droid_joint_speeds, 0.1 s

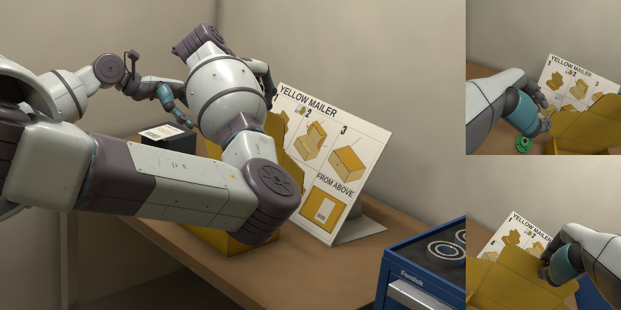R joints 91 13 -62 94 16 -88 61, 859 104 291, 32 -1 -95, 95 -2 32, 0, tips 21 49 152, 29 67 154, 5 68 154. L joints 52 37 -7 90 68 -57 38, 853 311 199, 20 -80 -57, -97 -24 0, 22, tips 21 -37 153, 30 -79 154, 6 -79 154. Torso joints 472. Base. Camera -324 -1127 873, 63 68 -38, 75 -65 7

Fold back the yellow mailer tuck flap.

[-0.16, 0.16, -0.30, 0.46, -0.72, 0.06, 0.36, 1.00, 0.000, 0.000, 0.000, 0.000, 0.000, 0.000, 0.000, 0.000, 0.000, 0.00, -0.01, 0.00, -0.03, 0.01, 0.01, -0.02, 0.81, 0.000, 0.000, 0.000, 0.000, 0.000, 0.000, 0.000, 0.000, 0.000, 0.003, 0.000, 0.000, 0.00]
